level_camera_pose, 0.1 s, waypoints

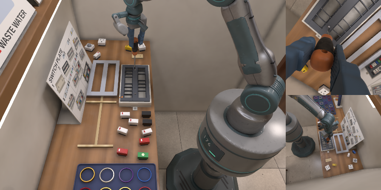R -28 653 887, -4 100 4, -89 -1 -46, 31. Base. Camera 1731, 3 76 65, 100 -4 0
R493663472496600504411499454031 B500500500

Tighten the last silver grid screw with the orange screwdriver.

R494663470495600501441499419000
